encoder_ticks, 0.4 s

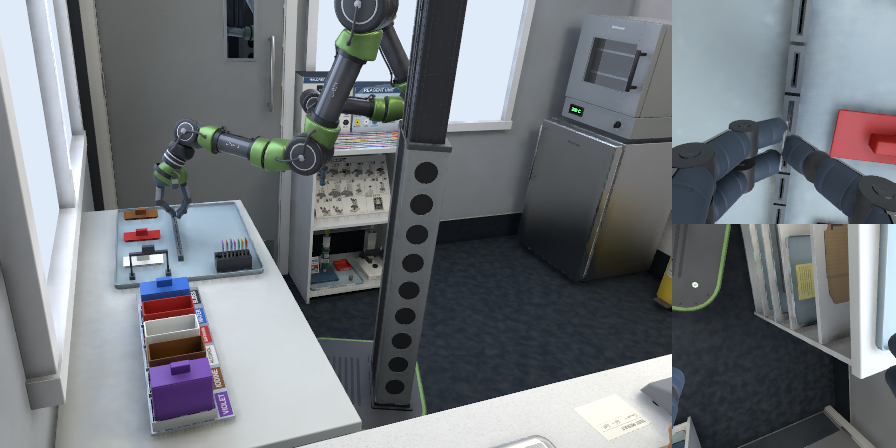R joints -12 -40 135 0 -112 -9, 225 -175 128, 35 18 -92, 87 31 39, 126, tips 0 -75 146, 12 74 147, -12 74 147. L joints -19 12 83 -24 -67 -137, 569 91 85, -6 -3 -100, 94 34 -7, 0, tips 0 6 145, 12 -6 146, -12 -7 146. Torso joints 758. Base. Camera 136 1503 746, -2 -90 -43, -100 -1 7
1910,1588,3588,2051,774,1948,126,0,-75,146,12,74,147,-12,74,147,1835,2186,2991,1780,1284,486,0,0,6,145,12,-6,146,-12,-7,146,758,0,0,2048

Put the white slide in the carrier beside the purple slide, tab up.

1909,1588,3588,2051,774,1948,126,0,-75,146,12,74,147,-12,74,147,1844,2162,3167,1789,1142,409,0,0,-8,137,12,7,141,-12,4,141,758,0,0,2048
